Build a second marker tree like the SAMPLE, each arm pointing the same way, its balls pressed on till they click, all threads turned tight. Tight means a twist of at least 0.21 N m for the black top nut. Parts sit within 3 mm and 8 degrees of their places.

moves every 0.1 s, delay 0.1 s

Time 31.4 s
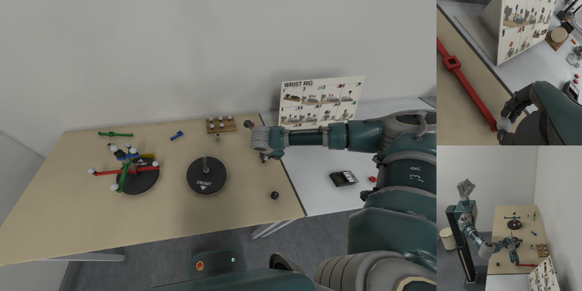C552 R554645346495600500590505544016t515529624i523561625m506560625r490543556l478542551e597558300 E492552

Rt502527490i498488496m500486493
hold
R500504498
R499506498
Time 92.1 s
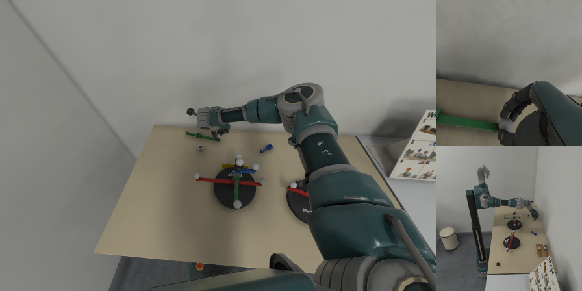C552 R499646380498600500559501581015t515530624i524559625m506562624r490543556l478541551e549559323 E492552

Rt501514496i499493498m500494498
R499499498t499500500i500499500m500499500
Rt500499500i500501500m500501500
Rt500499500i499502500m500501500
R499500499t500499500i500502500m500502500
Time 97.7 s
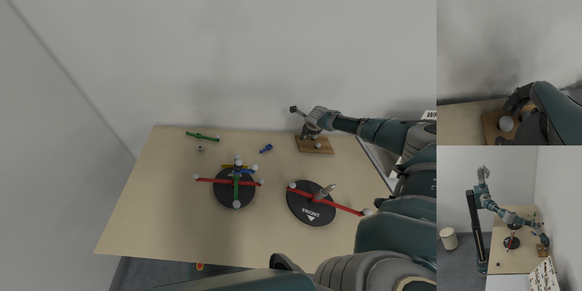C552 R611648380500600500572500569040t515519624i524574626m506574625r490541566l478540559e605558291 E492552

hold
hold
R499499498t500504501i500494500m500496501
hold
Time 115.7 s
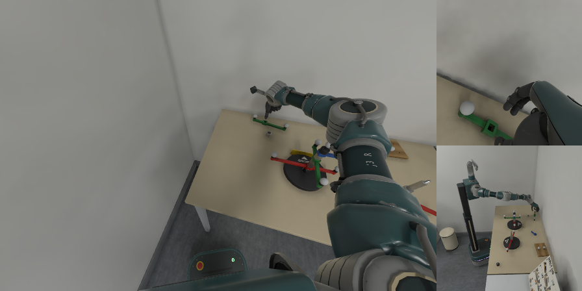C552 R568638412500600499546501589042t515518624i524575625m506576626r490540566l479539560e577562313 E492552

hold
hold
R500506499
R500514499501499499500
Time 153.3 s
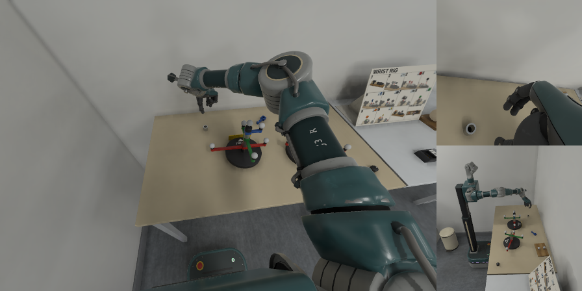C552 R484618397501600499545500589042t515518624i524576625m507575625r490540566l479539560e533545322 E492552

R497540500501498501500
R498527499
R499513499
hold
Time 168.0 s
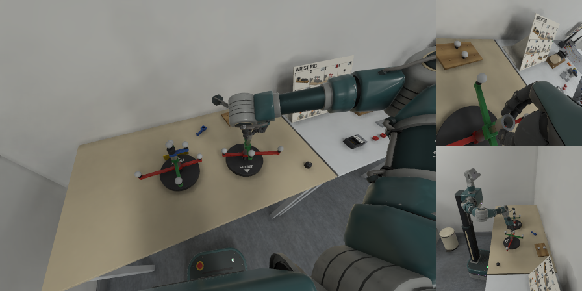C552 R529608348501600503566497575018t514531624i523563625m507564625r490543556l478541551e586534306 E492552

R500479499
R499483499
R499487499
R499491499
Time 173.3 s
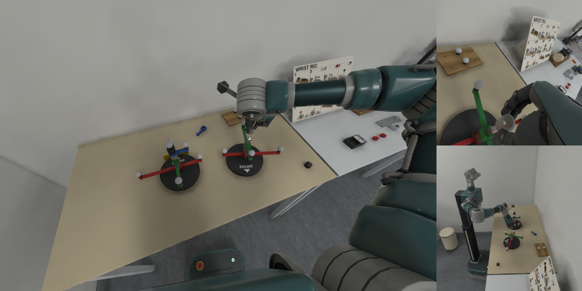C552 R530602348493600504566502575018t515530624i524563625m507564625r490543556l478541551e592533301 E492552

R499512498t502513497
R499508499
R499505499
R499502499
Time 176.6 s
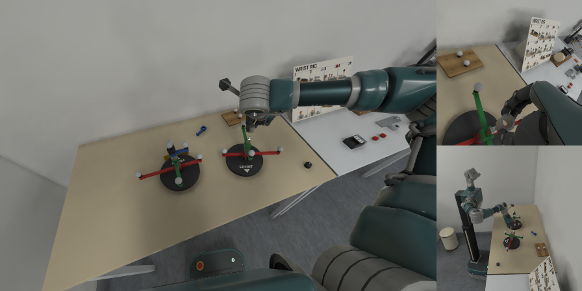C552 R530599348491599505566502575018t515531624i524563625m507564626r490543556l478541551e593534300 E492552

hold
R500504498501500501500
R501509498502500503500
R502515498502500504500
R502517498503500505500
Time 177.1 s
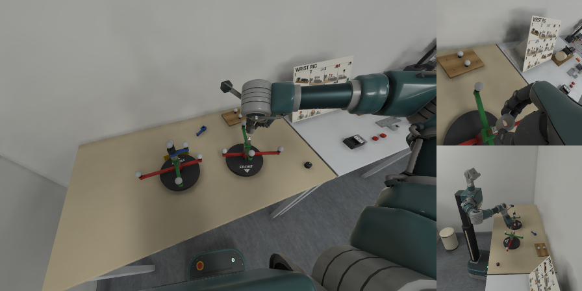C552 R530601348488599507566503575018t515531624i524563625m507564626r490543556l478541551e595535300 E492552

R501516498
R500514499
R498510499
R498507499
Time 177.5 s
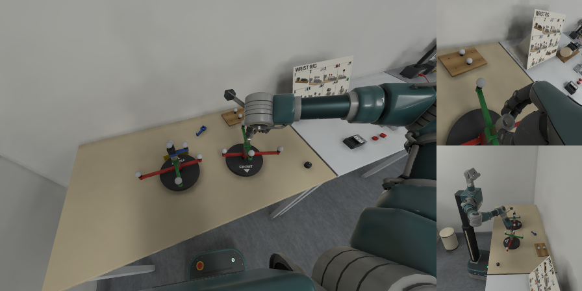C552 R531608348485598509566503575018t515531624i524563625m507564626r490543556l478541551e596539299 E492552

hold
hold
hold
R499500499
R499503499
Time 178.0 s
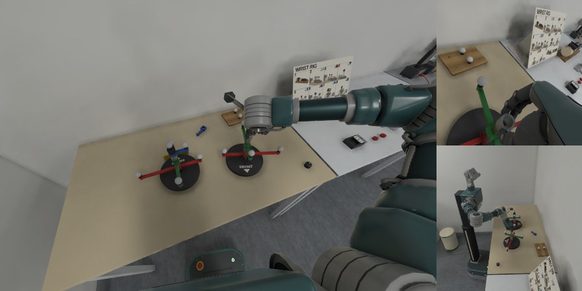C552 R531609348485598509566503575018t515531624i524563625m507564626r490543556l478541551e596540299 E492552

R499505499
R500506499
R499505499
R499505499
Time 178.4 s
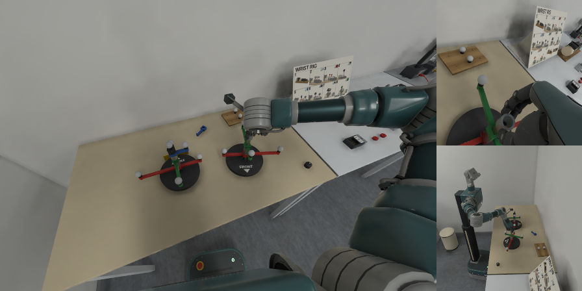C552 R531611348485598509566503575018t515531624i524563625m507564626r490543556l478541551e596540299 E492552

R499505499
R499506499
R499506498
R499506498
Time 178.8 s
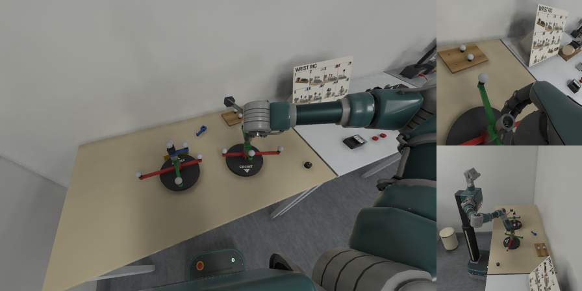C552 R531613348485598509566503575018t515531624i524563625m507564626r490543556l478541551e596542300 E492552

R499505498e500499500
R499505499
R499505499
R499506499
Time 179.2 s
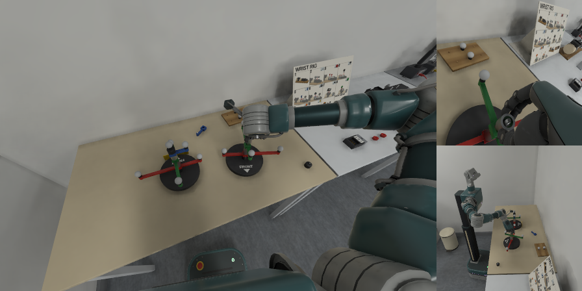C552 R531616348485598509566503575018t515531624i524563625m507564626r490543556l478541551e595541300 E492552

R499506499
R499506499
R499505498
R499505498
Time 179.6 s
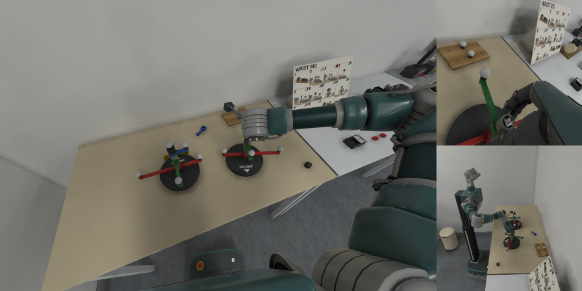C552 R531618348485598509566503575018t515531624i524563625m507564626r490543556l478541551e595543301 E492552

R499505499
R499506499
R499504499
hold
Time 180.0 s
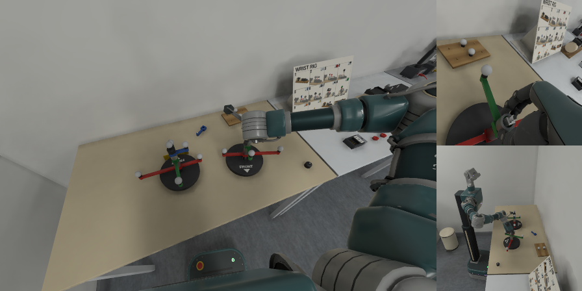C552 R531620348485598509566503575018t515531624i524563625m507564626r490543556l478541551e595544302 E492552

Rt502515496i498491497m499492497
Rt502517495i498490497m499491497
Rt502519494i498489496m499490496
Rt502515496i499492497m500493497
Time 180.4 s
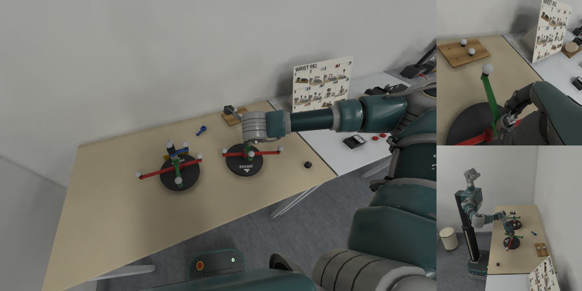C552 R531621349485598509566503575018t515531624i524563625m506564625r490543556l478541551e595544302 E492552

Rt501505499i500497499m500498499
Rt500499500i500501500m500501500
Rt500499500i500502500m500502500
Rt500498500i500502500m500502500
Rt500498500i500502500m500503500
Rt500494500i499506500m500506500r500499501l500499501
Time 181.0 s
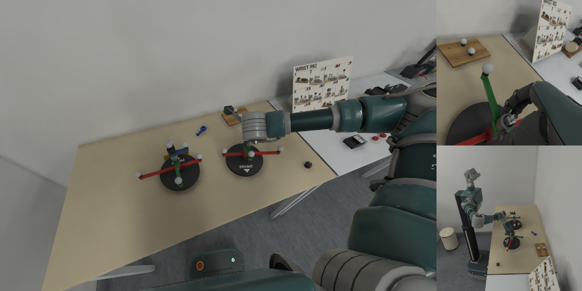C552 R531621348485598509566503575022t515528624i524565625m506566625r490543556l478541551e594544302 E492552

Rt500491500i499509501m500509500r500499502l501498503
Rt500492500r500498506l501498505
Ri500504500r500499504l500499503
Rl500500502
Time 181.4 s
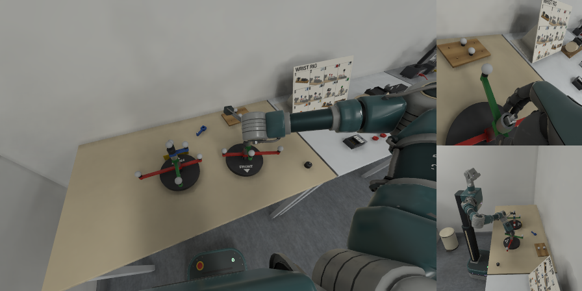C552 R531621348485598509566503575039t515520624i523574626m506574626r490541559l479539554e594544302 E492552

Rr500500502l500500502
hold
Rr500500502
Rr500500502l501500502
Rr500500502
R499497499r500500502l500500502
R499489498r500500502l500500501
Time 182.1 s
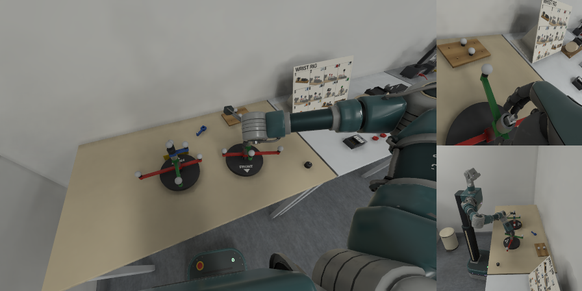C552 R531621348485598509566503575042t515518624i523575625m506576626r490541564l479539558e594544302 E492552

R499478498
R499465498r500499501
R499456499501500499500
R499457499502500498500
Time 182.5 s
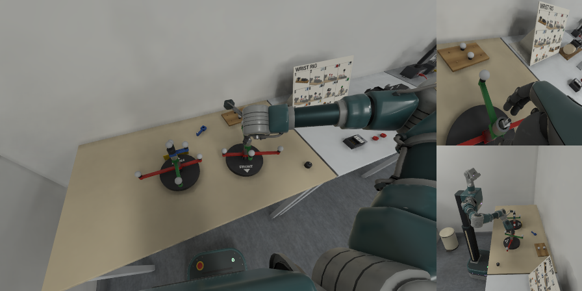C552 R531613348485598509566503575042t515518624i523575625m506576626r490541566l479539559e596541300 E492552

R499468498e502485494
R498490498501500499500
R498507499
R499512499
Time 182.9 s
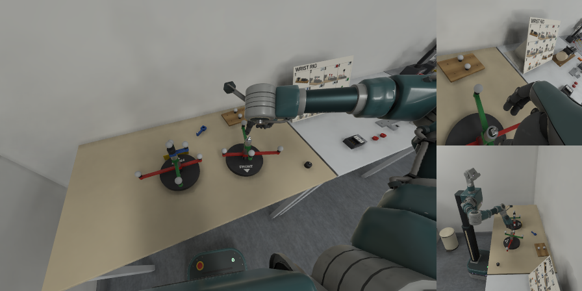C552 R531601348486598511566501575042t515518624i523575625m506576626r490540566l479539559e596535298 E492552

hold
hold
hold
hold
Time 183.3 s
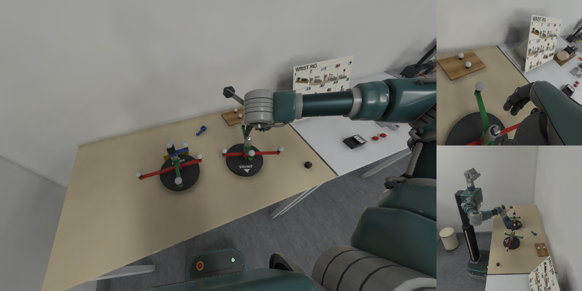C552 R531604348486598511566500575042t515518624i523575625m506576626r490540566l479539559e596537298 E492552

B501497500
B502489501
B504476502
B506465503
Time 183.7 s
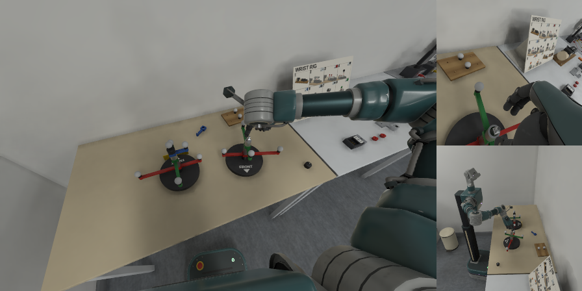C552 R531604348487598511566500575042t515518624i523575625m506576626r490540566l479539559e597537299 E492552

B508459502
B508458502
B507463502
B505472503
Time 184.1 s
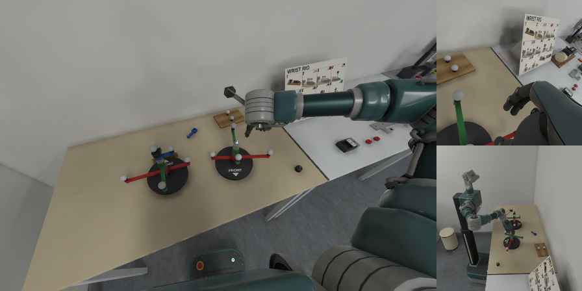C552 R531604349486598511566501575042t515518624i523575625m506576626r490540566l479539559e596537298 E492552

B503486502
hold
hold
hold
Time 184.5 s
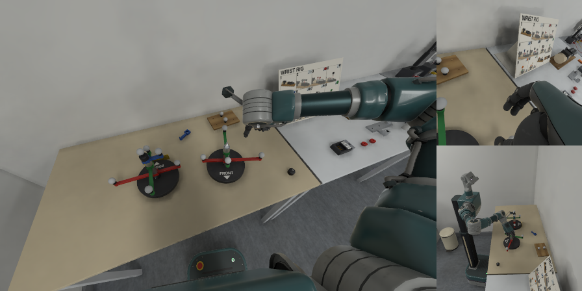C552 R530604348486598511566501575042t515518624i523575625m506576626r490540566l479539559e594536299 E492552

hold
R503501500500500500500
hold
hold
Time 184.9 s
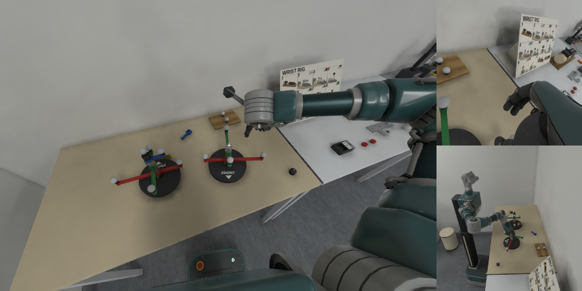C552 R531604348487598511566500575042t515518624i523575625m506576626r490540566l479539559e596537299 E492552

hold
R487497499499497498500
R475495501497494496500
R458492502496490494500
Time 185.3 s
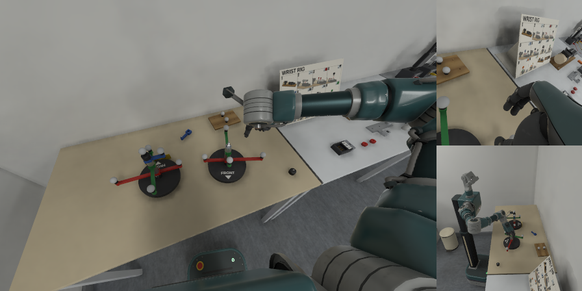C552 R529604348487599511565500576042t515518624i523575625m506576626r490540566l479539559e595536300 E492552

R448492501495488493500
R446497498495487492500
R452505495496489493500e455494523
R468514495498492495500
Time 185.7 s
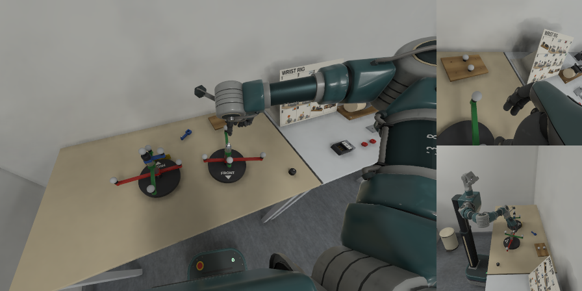C552 R512602349496600503552500585042t515518624i523575625m506576626r490540566l479539559e579532310 E492552

R484517497499496498500
R495512498
hold
R499500499
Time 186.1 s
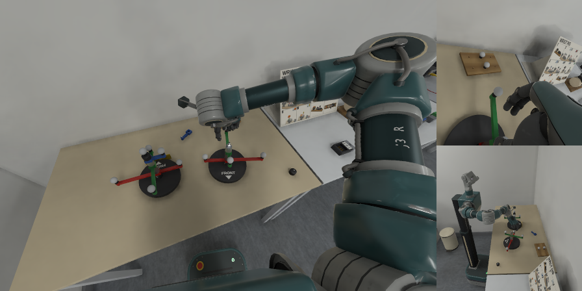C552 R504607348500600500546500589042t515518624i524575625m506576626r490540566l479539559e570533315 E492552

hold
hold
hold
B500501499
B502509491
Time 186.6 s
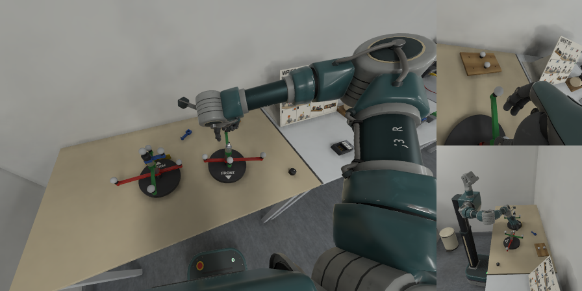C552 R503607348500600500546500589042t515518624i524575625m506576626r490540566l479539559e569533315 E492552

B504524476
B508540459
B511551448
R495499498 B512554445
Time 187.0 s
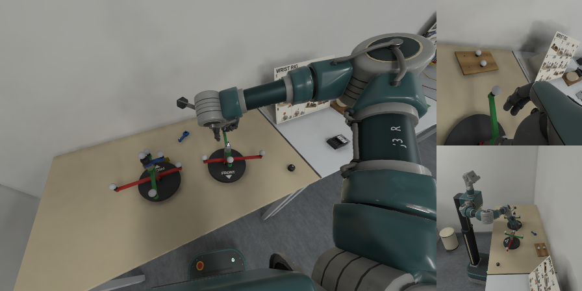C552 R502607348500600500546500589042t515518624i524575625m506576626r490540566l479539559e568533317 E492552

B511550449
R503500500500500500500 B508538461
B505521478
hold
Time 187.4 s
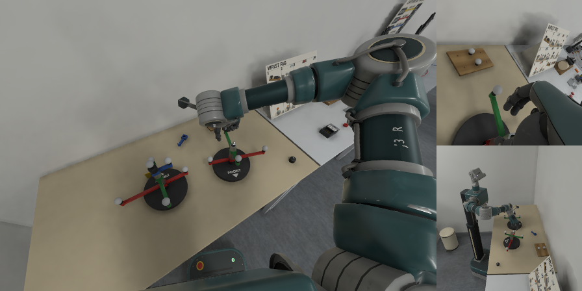C552 R504607348500600500546500589042t515518624i524575625m506576626r490540566l479539559e572533316 E492552

hold
hold
hold
hold
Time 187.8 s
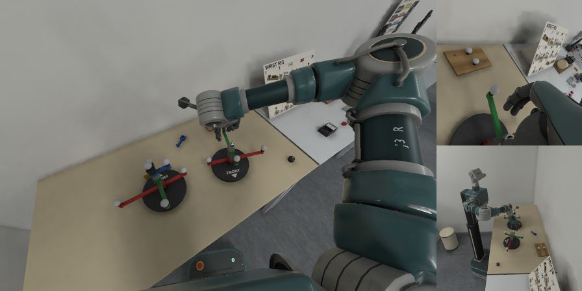C552 R504607348500600500546500589042t515518624i524575625m506576626r490540566l479539559e569533315 E492552

hold
hold
hold
R500499500500499500500
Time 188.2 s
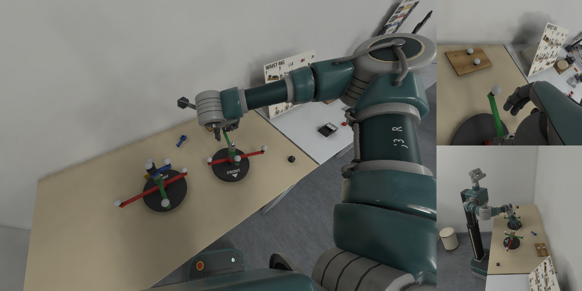C552 R503607348500600500546500589042t515518624i524575625m506576626r490540566l479539559e569533315 E492552

R500494506500495500500
R501488514500490500500
R503482524500484500500
R505480530500479500500
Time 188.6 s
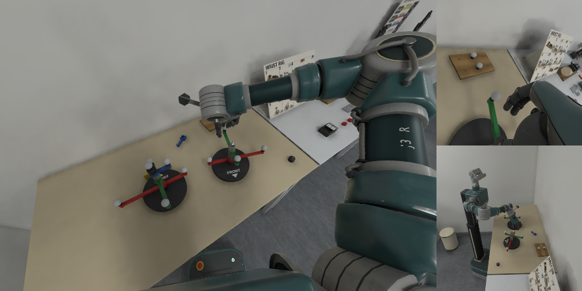C552 R504605352500600500537500593042t515518624i524575625m506576626r490540566l479539559e571532314 E492552

R506485532501478500500
R506495528501480500500
R504507518500486500500
R501513508500493500500
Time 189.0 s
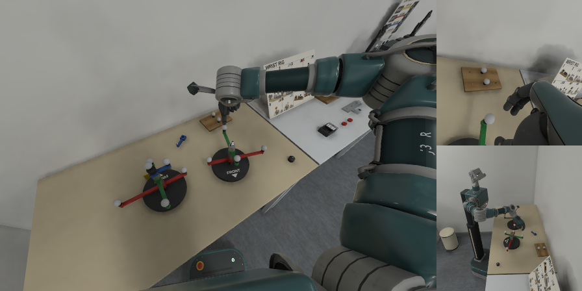C552 R506600364500600500510500600042t515518624i524575625m506576626r490540566l479539559e578532310 E492552

R499510501
hold
R499500498
hold
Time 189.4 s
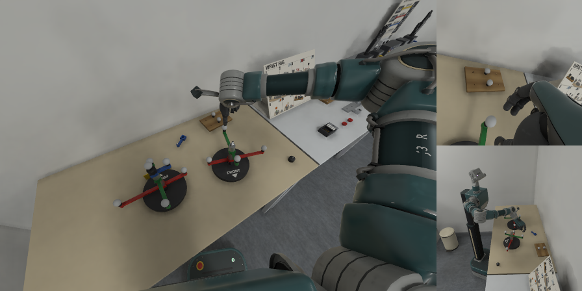C552 R507604366500600500506500600042t515518624i524575625m506576626r490540566l479539559e580535310 E492552

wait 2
B500500501
B498499509
B495498524
B491497541
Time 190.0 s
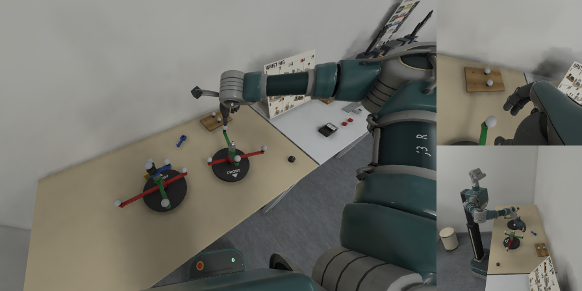C552 R507604366500600500506500600042t515518624i524575625m506576626r490540566l479539559e580535310 E492552

B488496556
B486496567
B484495574
B484495575
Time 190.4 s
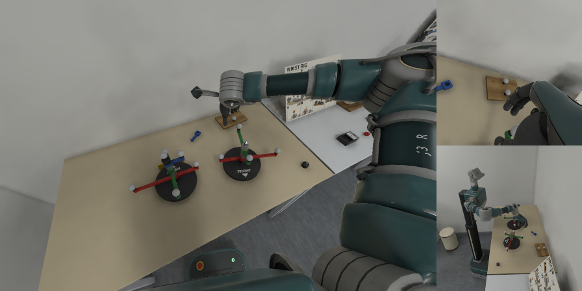C552 R507604365500600500506500600042t515518624i524575625m506576626r490540566l479539559e580535310 E492552

B485495571
B487496562
B489496550
B493497534
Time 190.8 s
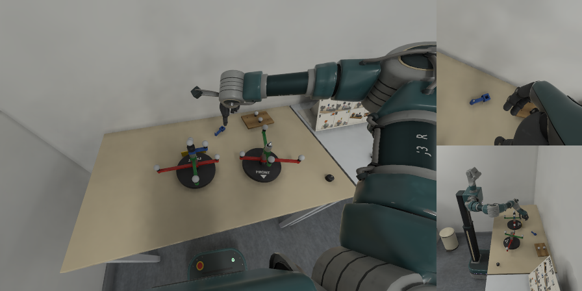C552 R507604366500600500506500600042t515518624i524575625m506576626r490540566l479539559e580535310 E492552

B497499517
hold
hold
hold
